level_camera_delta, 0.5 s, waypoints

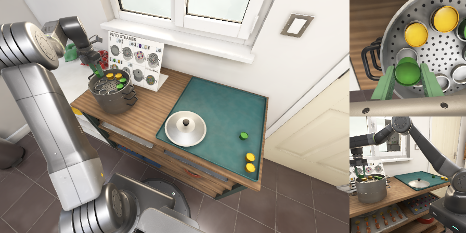R -427 470 649, 0 100 0, 89 0 -45, 38. Base. Camera 1446, 0 81 59, 100 0 0

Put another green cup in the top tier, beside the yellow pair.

R500544498500500500495 B500500500
